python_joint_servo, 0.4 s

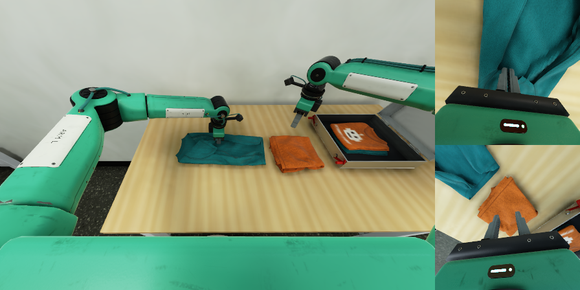R joints 107 54 -109 99 99 -83 -12, 601 -332 168, 0 0 -100, 81 -59 0, 36. L joints 88 14 -103 85 -95 74 -18, 616 -6 30, 7 0 -100, -100 1 -7, 4. Torso joints 592. Base. Head 0 50. Camera 133 -2 578, 64 0 -77, 0 -100 0
right.servo_j([1.867, 0.946, -1.903, 1.723, 1.722, -1.457, -0.201])
right.gripper.move(0.036)
left.servo_j([1.531, 0.246, -1.806, 1.482, -1.660, 1.297, -0.320])
left.gripper.move(0.004)
torso.move(0.592)
base.move(0.000, 0.000, 0.000)
head.move(0.002, 0.874)

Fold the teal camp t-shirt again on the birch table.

left.servo_j([1.571, 0.286, -1.850, 1.673, -1.834, 1.260, -0.120])
left.gripper.move(0.006)
